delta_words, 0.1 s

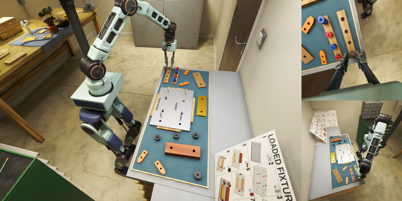R 88 707 1074, 0 100 0, -97 0 26, 28. Base. Camera 786, -6 72 69, 100 8 0

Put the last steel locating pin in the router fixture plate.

R down 7 away 2 B500500500
